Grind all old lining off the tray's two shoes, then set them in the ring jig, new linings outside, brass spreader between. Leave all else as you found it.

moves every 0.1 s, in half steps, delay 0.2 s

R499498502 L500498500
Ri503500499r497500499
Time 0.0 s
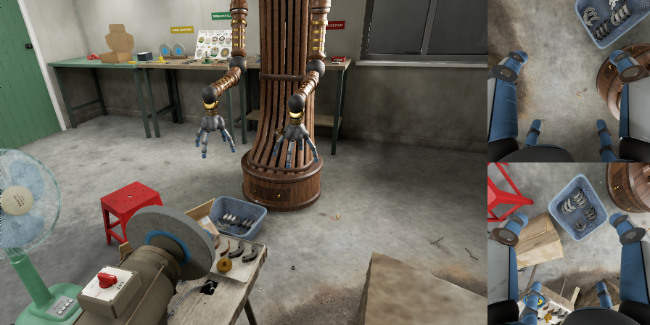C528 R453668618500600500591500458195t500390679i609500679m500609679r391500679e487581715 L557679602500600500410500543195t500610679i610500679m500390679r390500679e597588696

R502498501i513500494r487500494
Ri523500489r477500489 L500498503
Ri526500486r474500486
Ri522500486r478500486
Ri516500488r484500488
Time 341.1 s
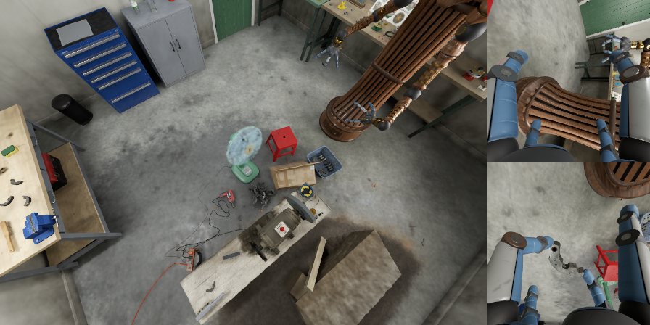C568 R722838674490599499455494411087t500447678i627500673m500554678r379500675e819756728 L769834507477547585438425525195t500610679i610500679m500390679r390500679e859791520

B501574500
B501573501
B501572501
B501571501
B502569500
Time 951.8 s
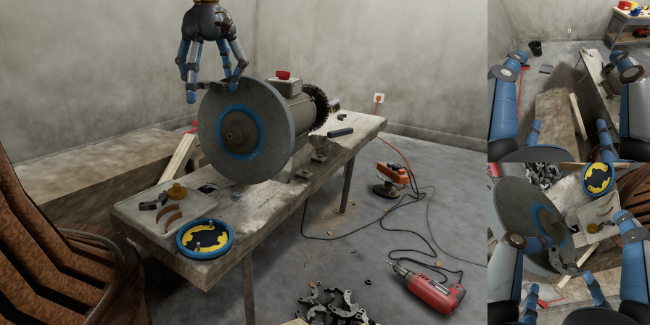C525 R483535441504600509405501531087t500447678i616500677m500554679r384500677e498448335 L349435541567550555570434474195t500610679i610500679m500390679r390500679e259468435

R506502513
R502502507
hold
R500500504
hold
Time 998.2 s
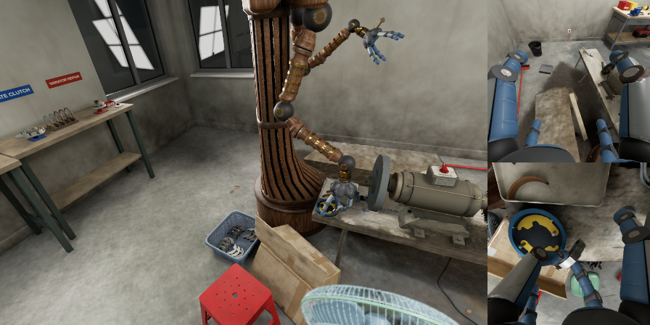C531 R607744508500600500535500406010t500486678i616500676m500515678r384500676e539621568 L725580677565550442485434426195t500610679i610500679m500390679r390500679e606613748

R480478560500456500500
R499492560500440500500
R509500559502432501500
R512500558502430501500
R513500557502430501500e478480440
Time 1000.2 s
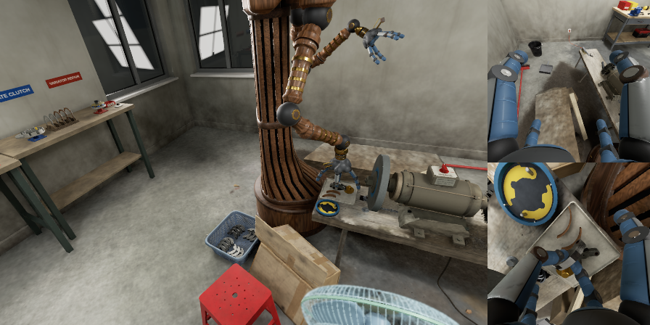C531 R619740552500600500533500594010t500486678i616500676m500515678r384500676e544608517 L725580677565550443485434426195t500610679i610500679m500390679r390500679e606613749

hold
hold
R513502533500506500500
R526504566500510500500
R531502581500510500500
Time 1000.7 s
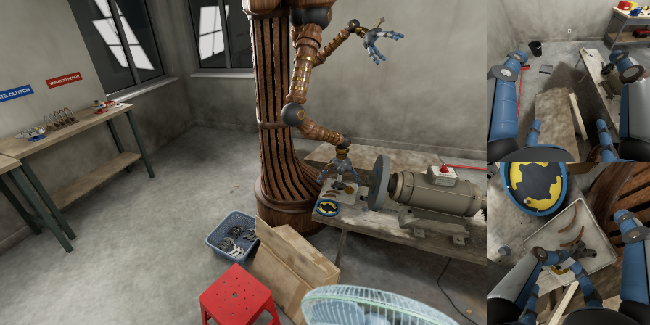C531 R620740555500600500533500595010t500486678i616500676m500515678r384500676e546609517 L725580677565550443485434426195t500610679i610500679m500390679r390500679e606613749

R530502578500510500500
R528504577500510500500
R529510573498510499500
R519524551500508500500
R511538525500504500500
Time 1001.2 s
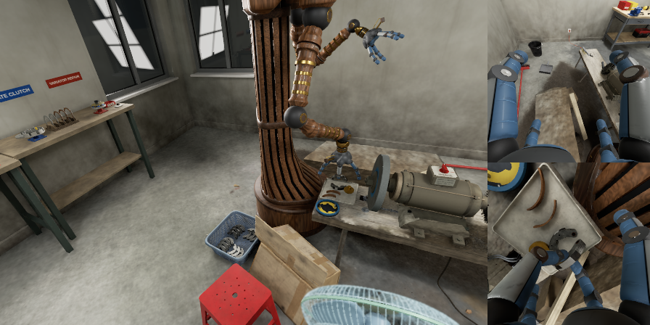C531 R628741575500600500541500591010t500486678i616500676m500515678r384500676e552618531 L725580677565550443485434426195t500610679i610500679m500390679r390500679e606613749

R504538509
R502530504
R500524500
R500520500
hold
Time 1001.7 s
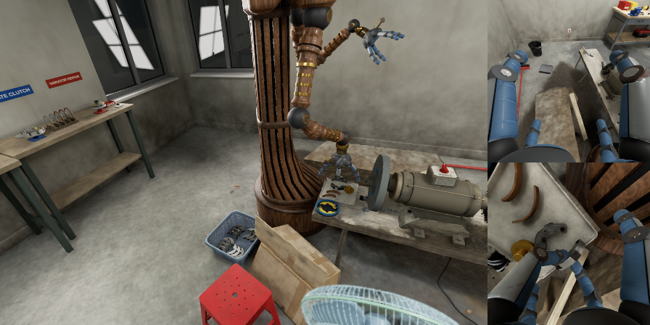C531 R629750579500600500543500590010t500486678i616500676m500515678r384500676e556621536 L725580677565550443485434426195t500610679i610500679m500390679r390500679e606613749

R502504501
hold
hold
R501502498t500519488i499500501m499470480r501500501
R499502497t500507496i499500500m500489494r501500500
R499502495t500499500i500500499m500501500r500500499
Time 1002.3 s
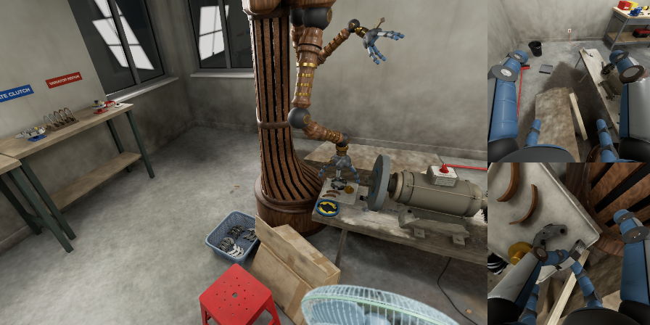C531 R629751578501600500543500590010t500486678i616500676m500515678r384500676e557621536 L725580677565550443485434426195t500610679i610500679m500390679r390500679e606613749

R497502493t500499500i501500500m500501500r499500500
R497502493t500499500i501500500m500502500r499500500e498494485
R495504492t500498499m500501499
R496504491t500494499i506500497m500505499r494500497
R496502488t500488500i516500491m500512499r484500491
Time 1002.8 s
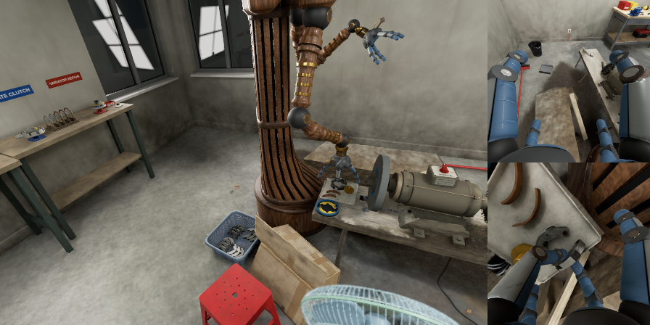C531 R628751577501600500543500590016t500483678i617500676m500519679r383500676e556621535 L725580677565550443485434426195t500610679i610500679m500390679r390500679e606613748

R494502490t500484501i517500490m500520499r483500490
R496502491t500482501i516500490m500525499r484500490
R498502492t500481501i512500492m500521501r488500492
R496504491t500481500i510500493m500517501r490500493
R495504492t500482500i508500494m500514501r492500494
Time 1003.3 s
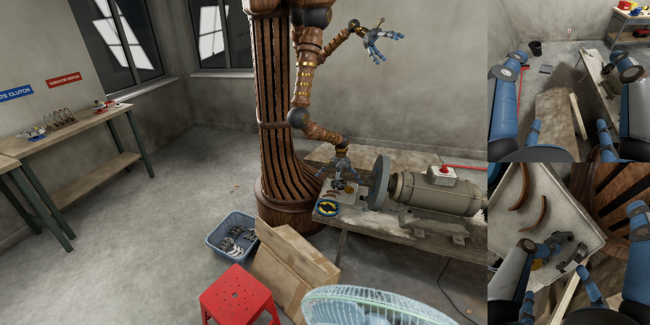C531 R627751574501600500543500590062t500461679i637500665m500543677r363500665e555620533 L725580677565550443485434426195t500610679i610500679m500390679r390500679e606613748

R496502491t500482500i506500495m500515501r494500495
R496496491t500488500
R495490492
R498478496
R499466497
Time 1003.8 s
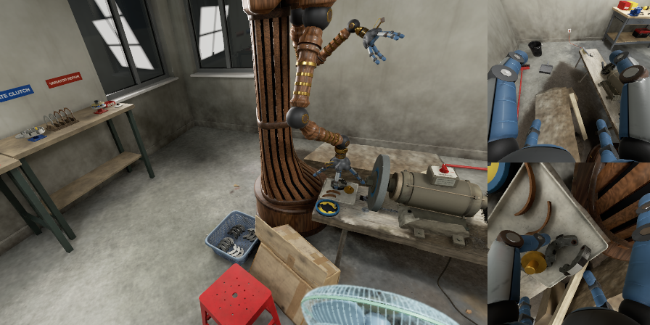C531 R625750571501600500543500590104t500438679i646500658m500561679r354500658e553618531 L725580677565550443485434426195t500610679i610500679m500390679r390500679e606613748

R499460497
R499464497
R500480500
R500494500
hold
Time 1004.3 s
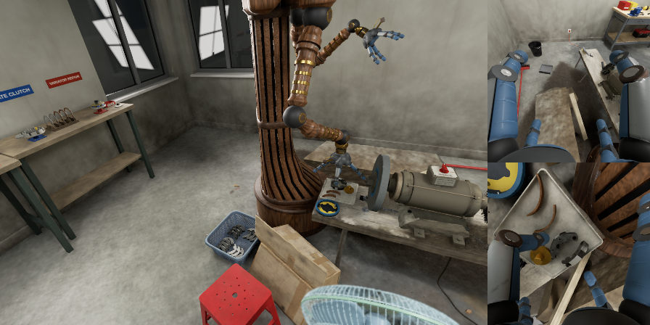C531 R625741570501600500543500590105t500437679i646500658m500562679r354500658e549616528 L725580677565550442485434426195t500610679i610500679m500390679r390500679e606613748

hold
R504522498
R505542496
R504546498
R502540501
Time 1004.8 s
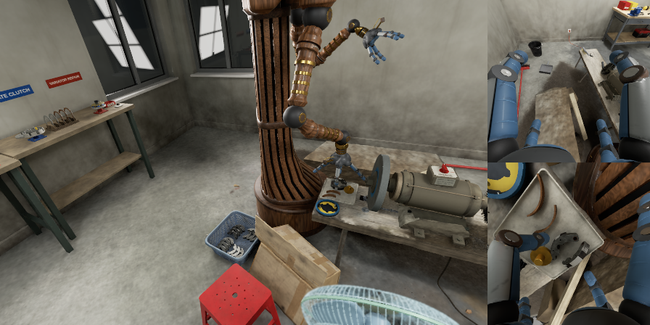C531 R625745569500600500543500590105t500437679i646500658m500562679r354500658e551617529 L725580677565550443485434426195t500610679i610500679m500390679r390500679e606613749

R498526496
R495510492
R493504491
R493502491
R494502490
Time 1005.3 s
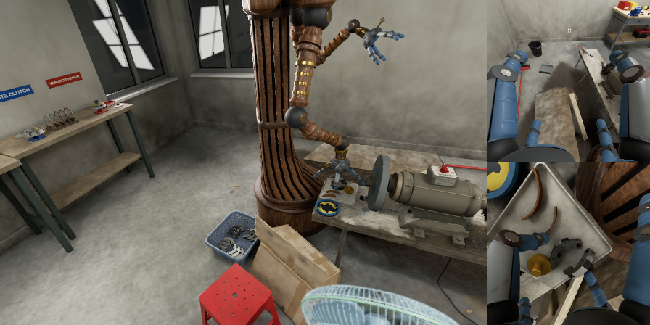C531 R625751568501600500543500590105t500437679i646500658m500562679r354500658e552618530 L725580677565550443485434426195t500610679i610500679m500390679r390500679e606613748

R494502490
R494502490
R494500490
R498490492
R499480495500502500500
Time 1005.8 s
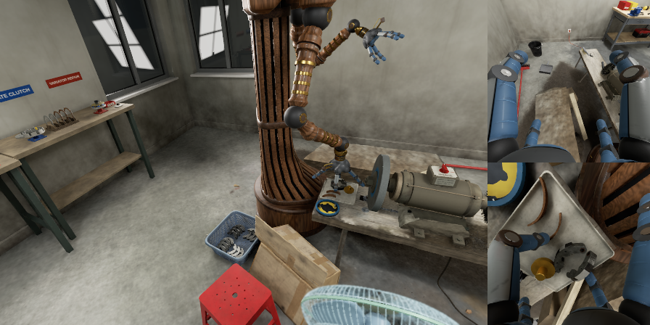C531 R623751565501600500543500590106t500437679i646500658m500563679r354500658e550617528 L725580677565550443485434426195t500610679i610500679m500390679r390500679e606613748

R501472503500518500500
R504470509499536502500e472496511
R511478516500554500500e473504533
R513490517500568500500e474510552
R512498519499574502500
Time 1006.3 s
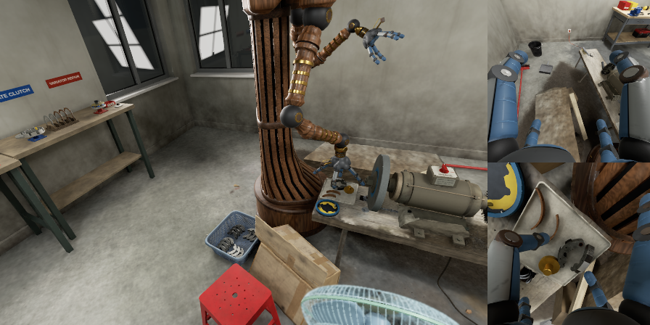C531 R623744566501600500564499577106t500437679i646500658m500563679r354500658e545616531 L725580677565550443485434426195t500610679i610500679m500390679r390500679e606613749

R511500521501574503500
R512500519500574500500
R512500519500574500500
R514500520500574500500
R512500519500574500500
